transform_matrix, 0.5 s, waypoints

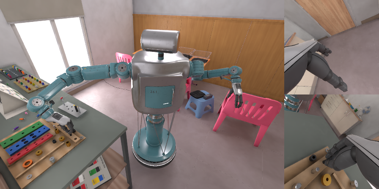R 384 -551 57, 1 6 -100, 25 97 6, 2, tips 16 36 124, 23 53 125, 6 54 125. L 145 540 51, 0 0 -100, -100 0 0, 96, tips 15 12 123, 21 -106 124, 4 -106 125. Base. Camera 951 -137 676, -83 2 -56, 3 100 -1
right matrix: -0.968 0.249 0.015 0.384 0.250 0.967 0.057 -0.551 0.000 0.059 -0.998 0.057; gripper: 0.002; thumb: 0.016 0.036 0.124; index: 0.023 0.053 0.125; middle: 0.006 0.054 0.125
left matrix: 0.000 -1.000 0.000 0.145 -1.000 0.000 0.000 0.540 0.000 0.000 -1.000 0.051; gripper: 0.096; thumb: 0.015 0.012 0.123; index: 0.021 -0.106 0.124; middle: 0.004 -0.106 0.125
base: 0.000 0.000 0.000

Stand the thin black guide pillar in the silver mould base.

right matrix: -0.959 0.282 0.017 0.381 0.282 0.958 0.056 -0.552 0.000 0.059 -0.998 0.086; gripper: 0.000; thumb: 0.016 0.046 0.121; index: 0.022 0.050 0.123; middle: 0.006 0.048 0.122
